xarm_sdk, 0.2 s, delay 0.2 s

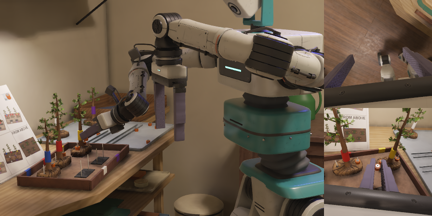R 518 -368 103, 50 -71 -49, -82 -58 1, 15. L 408 165 232, 0 0 -100, 0 -100 0, 128. Base. Camera 853 1406 559, -32 -93 -20, -94 33 -2
right.set_servo_cartesian([518.1, -368.2, 103.5, 179.4, -60.5, -54.2])
right.set_gripper_position(99)
left.set_servo_cartesian([407.9, 165.1, 232.0, -180.0, -0.1, 0.1])
left.set_gripper_position(850)
base.move(0.0, 0.0, 0.0)

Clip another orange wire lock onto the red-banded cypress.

right.set_servo_cartesian([591.4, -309.4, 104.5, 179.9, -60.4, -52.1])
right.set_gripper_position(0)
left.set_servo_cartesian([407.8, 165.4, 231.5, -180.0, -0.1, 0.1])
